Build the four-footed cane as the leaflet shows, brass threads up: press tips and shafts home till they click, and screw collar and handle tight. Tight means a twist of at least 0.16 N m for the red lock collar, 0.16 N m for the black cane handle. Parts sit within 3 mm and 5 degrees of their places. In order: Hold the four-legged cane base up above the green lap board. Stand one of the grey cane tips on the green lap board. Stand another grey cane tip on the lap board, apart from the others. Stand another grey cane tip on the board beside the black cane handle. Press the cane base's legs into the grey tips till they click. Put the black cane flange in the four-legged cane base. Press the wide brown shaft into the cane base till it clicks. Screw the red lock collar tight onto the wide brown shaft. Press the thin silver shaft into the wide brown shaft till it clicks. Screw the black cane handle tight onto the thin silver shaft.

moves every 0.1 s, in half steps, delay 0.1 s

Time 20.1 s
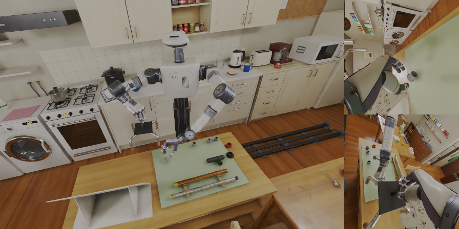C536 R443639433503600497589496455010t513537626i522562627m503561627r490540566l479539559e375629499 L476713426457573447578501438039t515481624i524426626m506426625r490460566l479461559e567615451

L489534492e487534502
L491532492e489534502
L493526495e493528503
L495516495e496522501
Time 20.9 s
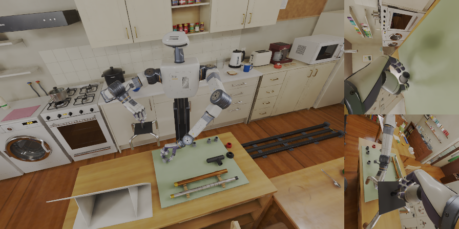C536 R443639433503600498589496455010t513537626i522562627m503561627r490540566l479539559e375630499 L473721424455572447576500436039t515481624i524426626m506426625r490460566l479461559e563625451

hold
hold
L502502502
hold
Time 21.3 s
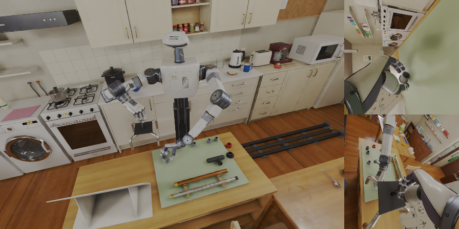C536 R443639433503600497589496455010t513537626i522562627m503561627r490540566l479539559e375630499 L473721424455572447577500436039t515481624i524426626m506426625r490460566l479461559e563625451

hold
Lt500499500i500502500
Lt500488500i500513500m500511500
L500500500
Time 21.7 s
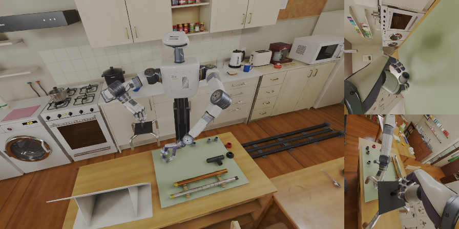C536 R443639433503600497589496455010t513537626i522562627m503561627r490540566l479539559e375630499 L473722424455572447577500436038t515480624i524427626m506426625r490460566l479461559e564625451

L500500498500502500500t500489500i500507499m500511500
Lt500501500i500502499
Lt501496498i499506498m500501499r500499499
L500502500t501489497i499509498m500502498r500500497l500499498
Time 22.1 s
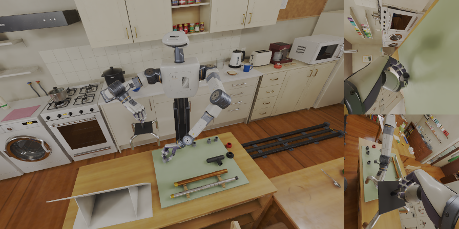C536 R443639433503600497589496455010t513537626i522562627m503561627r490540566l479539559e375630499 L473722424455572447576500435021t515473625i524436625m506438625r490460566l479461559e563624451

Lt502482495i498510498m500504498l501500497
Lr500500497l501500497
Li498510497m500506498r500500497l501499497
Li499512497m500507498r500500497l501500498
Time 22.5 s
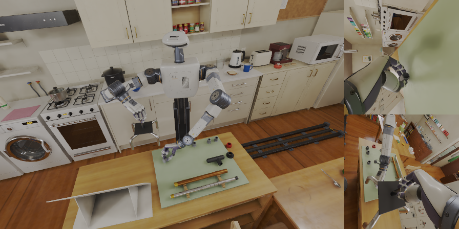C536 R443639433503600497589496455010t513537626i522562627m503561627r490540566l479539559e375630499 L473722424455572447576500435017t514469624i524437626m506438624r490460563l479461556e563625451

Lt503485496r500500497l500500498
L500498500r500500497l500500498
L507484495504494499500
L516468489508486500500r500499498l500499498
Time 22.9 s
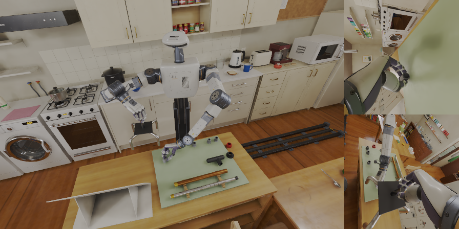C536 R443639433503600497589496455010t513537626i522562627m503561627r490540566l479539559e375630499 L473722424455572447576500435015t515469624i525439626m506439625r490460559l479460554e563624451

L521456486513478498500t502487496i498509497m499504498r500499498l500499498
L524456484517474497500t502488496i498508497m499503498
L519470485521470496500t502490497i498507497r499499499l500499499
L515484487521468496500m500502499l500499499
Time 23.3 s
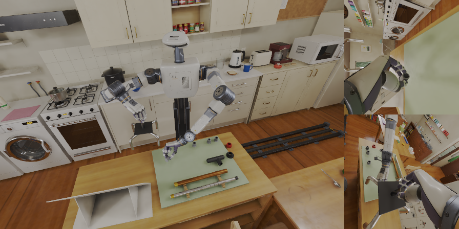C536 R443639433503600497589496455010t513537626i522562627m503561627r490540566l479539559e375630499 L478714421465578449586505449015t515469624i524439626m506440624r490459557l479459552e567618451

L513492486521468496500t503487496i498509497m500503499r500498499
L513496486521468496500t503485495i498510497m500504498
L513494486521466496500t503484495i498511497m500505498
L513494486521466496500
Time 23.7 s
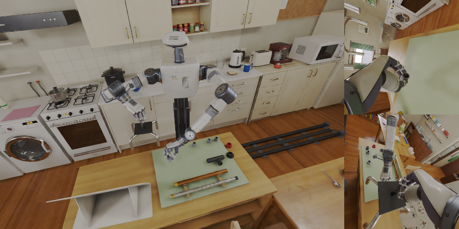C536 R443639433503600498589496455010t513537626i522562627m503561627r490540566l479539559e375630499 L481712418479587455595508471015t515469624i524439626m506439624r490458556l478458551e569616451

L513494486519468496500
L513494486519468496500
L513496486521466496500e520516504
L511494484521466498500e524528505
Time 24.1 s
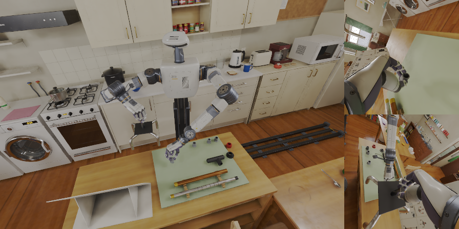C536 R443639433503600497589496455010t513537626i522562627m503561627r490540566l479539559e375630499 L484712415492593465600507496014t515469624i524439626m506440624r490457556l478458551e572617451

L513496484521468498500e529538508
L515498487521468498500e521534506
L513494484520468500500
L511498488522468504500
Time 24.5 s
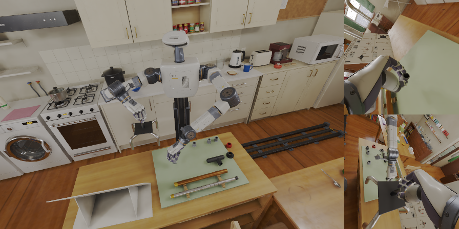C536 R443639433503600497589496455010t513537626i522562627m503561627r490540566l479539559e375629500 L487711413500598479598504521014t515469624i524439626m506440624r490457556l478458551e577623452

L508498489520468510500
L510500492520470514500
L509500494519472516500
L507500495518472520500
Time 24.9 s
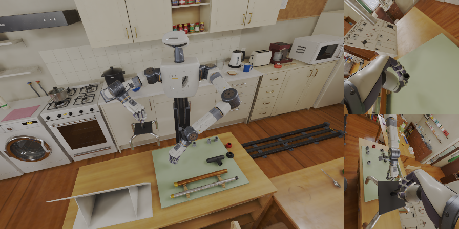C536 R443639433503600497589496455010t513537626i522562627m503561627r490540566l479539559e375629500 L489711411496600494590506543014t515469624i524439626m506440624r490457556l478458551e579626453

L507502497516472520500
L507502495516472522500
L507504497516472522500
L507504495516472522500e522524511
